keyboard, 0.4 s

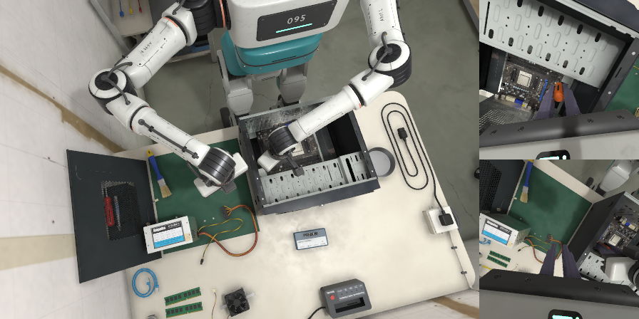R -51 819 115, 0 100 0, 83 0 56, 16. L 107 950 208, 1 100 0, -72 0 -70, 20. Base. Camera 1802, -1 97 22, 100 1 0

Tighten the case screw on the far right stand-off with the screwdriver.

L> d1 e50 x20
